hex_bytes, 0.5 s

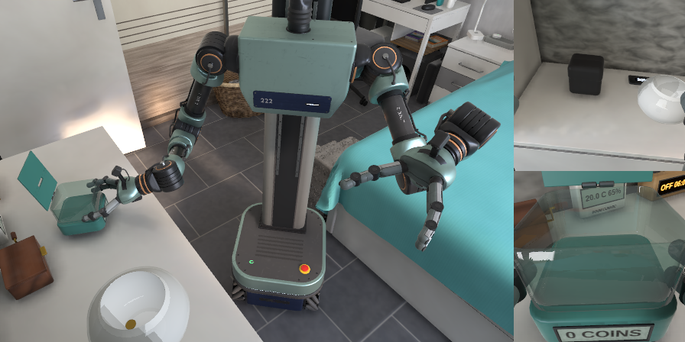R -463 758 715, -95 27 -18, -18 1 98, 104, tips 0 -60 146, 12 62 147, -12 61 147. L 208 432 397, -75 26 -61, -63 -3 77, 126, tips 0 75 146, 12 -74 147, -12 -74 147. Camera 836, 1 66 75, 100 -1 0

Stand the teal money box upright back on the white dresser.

7688078307F78047E526180067E7F88009217E58009997EB800800800800800800000800800800800800800800800800
